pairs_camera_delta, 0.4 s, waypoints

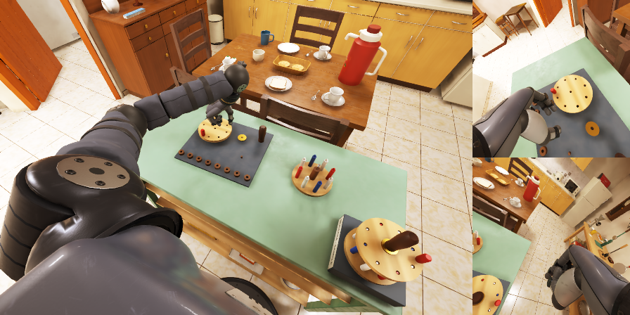R 515 63 290, 0 61 79, 63 -62 48, 0, tips 21 44 80, 18 48 125, 6 44 75, -10 40 66, -23 39 60. L -44 -135 760, 25 55 80, 93 9 -36, 28, tips 15 -26 125, 24 -69 126, 6 -68 125, -10 -40 66, -21 -39 60. Base. Head 39 52. Camera 674, 0 -61 -79

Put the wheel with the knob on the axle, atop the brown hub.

R: position x=+0 y=+0 z=+0 thumb thumb_x=+0 thumb_y=+0 thumb_z=+0 index index_x=+0 index_y=+0 index_z=+0 middle middle_x=+0 middle_y=-1 middle_z=+0 ring ring_x=+0 ring_y=+0 ring_z=+1 little little_x=+0 little_y=-1 little_z=+1 | L: position x=-52 y=-16 z=+19 rotation rx=-3.0 ry=-15.2 rz=-21.5 grip=+1 thumb thumb_x=+0 thumb_y=+0 thumb_z=-1 index index_x=+0 index_y=+0 index_z=+0 middle middle_x=+0 middle_y=+0 middle_z=+1 ring ring_x=+0 ring_y=+0 ring_z=-1 little little_x=+1 little_y=+0 little_z=+0 | base forward=+0 left=+0 turn_left=+0.0
